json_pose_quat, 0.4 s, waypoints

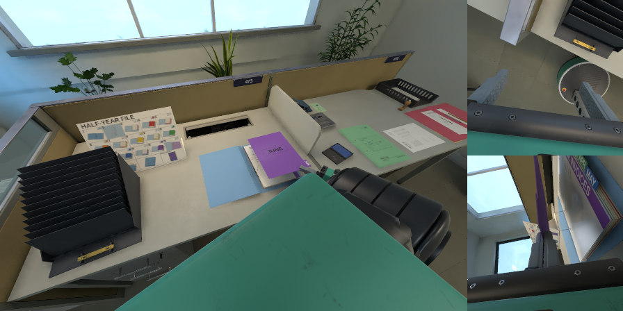R 292 -562 103, 95 30 -8, -8 -2 -100, 0. L 481 538 433, 0 0 -100, 0 -100 0, 110. Base. Head -34 50. Camera 116 -42 720, 53 -36 -77, -56 -83 0
{"right": {"position": [0.292, -0.562, 0.103], "rotation": [0.547, -0.592, 0.435, -0.401], "gripper": 0.000}, "left": {"position": [0.481, 0.538, 0.433], "rotation": [0.001, 1.000, 0.000, -0.001], "gripper": 0.110}, "base": [0.000, 0.000, 0.000], "head": [-0.593, 0.872]}

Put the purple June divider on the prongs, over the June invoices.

{"right": {"position": [0.304, -0.552, 0.092], "rotation": [0.547, -0.593, 0.435, -0.401]}, "left": {"rotation": [0.000, 1.000, 0.001, -0.001]}}
